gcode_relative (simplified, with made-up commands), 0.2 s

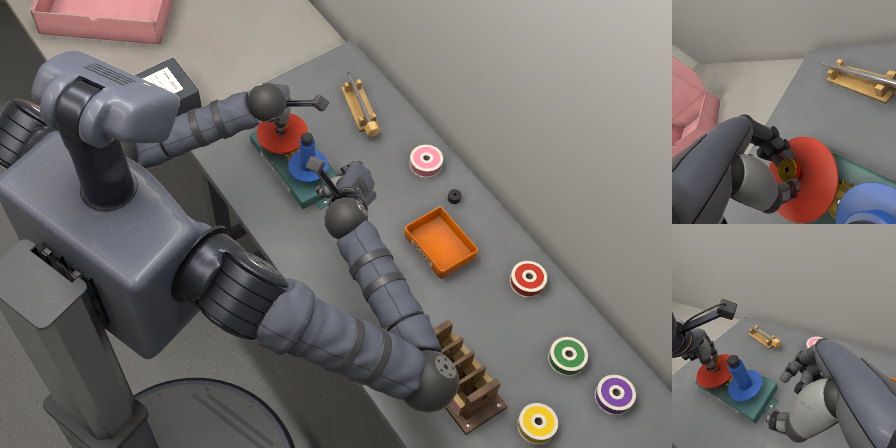R 463 -72 195, 8 66 -74, 99 -12 0, 21, tips 15 22 124, 15 72 125, 6 44 74, -10 40 66, -21 39 60. L 574 148 88, 0 0 -100, -79 -62 0, 20, tips 15 -29 124, 24 -64 125, 6 -64 125, -10 -42 56, -22 -42 51. Base. Camera -386 -749 1732, 43 33 -84, 62 -79 0

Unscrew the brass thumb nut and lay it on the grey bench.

T1 G91 G1 X0.0 Y0.0 Z0.0 A0.0 B0.0 C0.0 S21.3
T2 G91 G1 X-0.5 Y-0.5 Z-1.1 A0.0 B0.1 C0.1 S6.4
T2 M100 (thumb) -1.4 12.4 3.6
T2 M100 (index) 1.0 -4.9 1.3
T2 M100 (middle) -0.5 -6.2 2.3
T2 M100 (ring) 0.5 -1.5 -0.7
